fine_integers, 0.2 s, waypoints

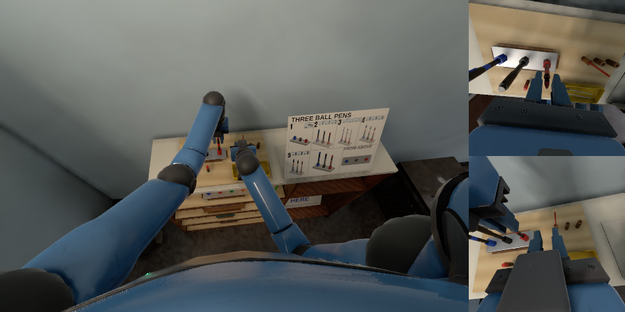R 582 -94 150, 79 -1 -61, -1 -100 0, 22. L 632 -4 136, 0 0 -100, -9 -100 0, 21. Base. Camera 98 -9 859, 52 -7 -85, -13 -99 0
58213,-9430,14958,28147,-117,13797,2213,63194,-448,13563,-31355,1378,-34,2141,0,0,0

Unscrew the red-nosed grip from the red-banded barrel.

58213,-9424,14962,28146,-116,13797,2213,63273,-457,13641,-31450,1334,38,18,-2,21,-3
